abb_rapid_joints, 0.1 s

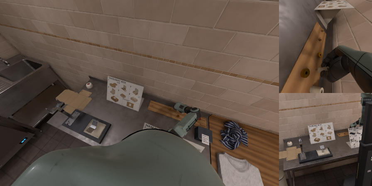R joints 27 27 55 44 -70 -119, 686 -158 61, 41 -13 -90, 31 95 0, 10, tips 20 40 149, 31 69 150, 9 68 150, -13 50 69. Torso joints 842. Base. Head 24 53. Camera 98 30 964, 55 24 -80, 41 -91 0
MoveAbsJ [27.0,26.9,55.2,43.7,-69.8,-118.7], vmax, fine, tool0;
g_MoveTo 9.6;
Set_thumb [19.9,39.5,148.6];
Set_index [30.8,68.8,150.1];
Set_middle [8.6,67.7,150.0];
Set_ring [-13.4,49.8,68.7];
Set_torso [841.8];
Set_base [0.0,0.0,0.0];
Set_head [24.0,53.0];

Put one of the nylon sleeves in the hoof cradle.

MoveAbsJ [26.1,25.5,63.4,41.7,-74.9,-113.2], vmax, fine, tool0;
g_MoveTo 0.0;
Set_thumb [20.7,53.6,144.6];
Set_index [28.9,60.3,147.1];
Set_middle [8.0,60.1,146.8];
Set_ring [-13.4,50.6,67.5];
Set_base [0.1,0.0,0.0];
